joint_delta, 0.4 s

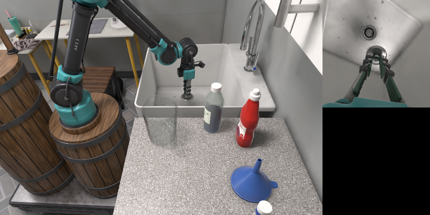R joints -18 28 141 0 90 1, 735 129 220, -1 0 -100, 28 -96 -1, 19. Camera 724 -780 961, -11 73 -68, 99 8 -7

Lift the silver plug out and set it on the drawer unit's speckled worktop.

R556389397497501506481
